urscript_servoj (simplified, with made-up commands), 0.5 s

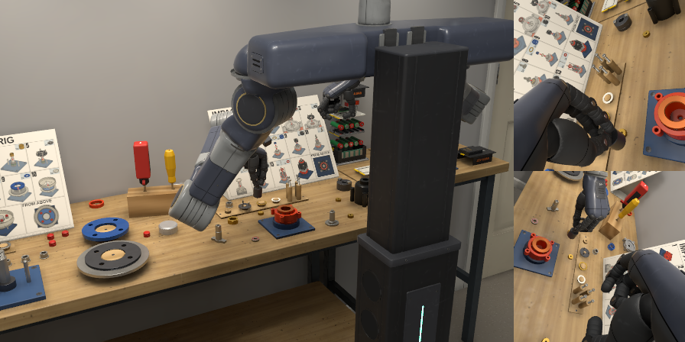R joints 53 70 -64 87 93 -88 -44, 494 -203 275, 0 -1 -100, 28 96 -1, 19, tips 17 23 106, 17 70 108, 6 44 75, -10 40 66, -21 39 59. L joints 37 37 -65 93 48 -70 -20, 497 55 127, 3 -3 -100, -59 80 -4, 0, tips 15 -42 124, 24 -55 126, 6 -49 123, -10 -42 56, -22 -42 51. Torso joints 669. Base. Camera -915 649 743, 86 -36 -36, -40 -92 -2
right: servoj([0.9266, 1.2186, -1.1132, 1.5212, 1.6287, -1.5290, -0.7723])
right: rq_move(205)
right: set_thumb([0.017, 0.023, 0.106])
right: set_index([0.017, 0.070, 0.108])
right: set_middle([0.006, 0.044, 0.075])
right: set_ring([-0.010, 0.040, 0.066])
right: set_little([-0.021, 0.039, 0.059])
left: servoj([0.6509, 0.6401, -1.1273, 1.6263, 0.8312, -1.2229, -0.3519])
left: rq_move(255)
left: set_thumb([0.015, -0.042, 0.124])
left: set_index([0.024, -0.055, 0.126])
left: set_middle([0.006, -0.049, 0.123])
left: set_ring([-0.010, -0.042, 0.056])
left: set_little([-0.022, -0.042, 0.051])
set_torso([0.669])
set_base([0.000, 0.000, 0.0000])

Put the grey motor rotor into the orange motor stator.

right: servoj([0.9251, 1.2188, -1.1136, 1.5191, 1.6281, -1.5283, -0.7731])
right: rq_move(204)
right: set_index([0.017, 0.071, 0.108])
right: set_middle([0.006, 0.043, 0.075])
right: set_ring([-0.010, 0.040, 0.067])
left: servoj([0.6371, 0.4947, -1.2435, 1.8283, 0.6168, -1.2710, -0.1620])
left: set_thumb([0.016, -0.048, 0.121])
left: set_index([0.023, -0.050, 0.124])
left: set_middle([0.006, -0.048, 0.123])
left: set_ring([-0.011, -0.042, 0.057])
left: set_little([-0.021, -0.042, 0.051])
set_base([0.000, 0.000, 0.0001])
